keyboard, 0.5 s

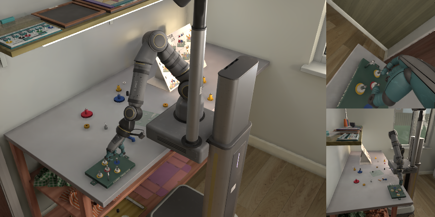R -198 1024 1109, 0 100 0, -80 0 -60, 18, tips 13 18 91, 14 61 91, 5 37 63. Base. Camera 1110, 0 57 82, 100 0 0

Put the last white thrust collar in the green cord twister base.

> a4 f3 w15 i2 e2
